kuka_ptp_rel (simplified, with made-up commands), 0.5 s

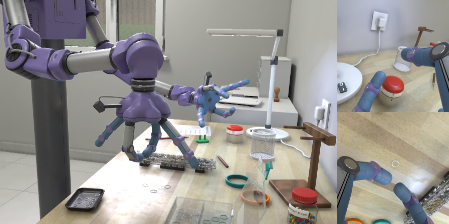R joints 29 32 67 71 -123 -43, 606 -552 820, 0 1 -100, 28 96 1, 12, tips 0 -16 163, 146 0 157, 0 16 163, -146 0 157. L joints 25 -8 50 119 -47 43, 798 -13 880, 74 -67 6, -39 -35 85, 45, tips 0 32 179, 146 0 158, 0 -32 179, -146 0 157. Camera 840 -1340 1130, -21 95 -22, 98 22 2

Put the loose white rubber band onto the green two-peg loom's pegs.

R: PTP_REL {A1 -0.39, A2 -0.84, A3 -2.39, A4 -3.08, A5 4.07, A6 -3.12}
L: PTP_REL {A1 -0.02, A2 -0.01, A3 0.05, A4 -0.03, A5 0.01, A6 0.02}
L: GRIP(44.8)
